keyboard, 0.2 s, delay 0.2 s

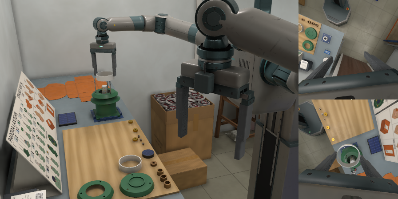R -248 491 1595, 1 100 -1, -98 1 20, 94. L 121 331 577, 0 100 0, 75 0 -66, 128. Base. Camera 770, -1 38 93, 100 2 0

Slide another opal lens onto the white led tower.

R> a4 f7 w15 x10
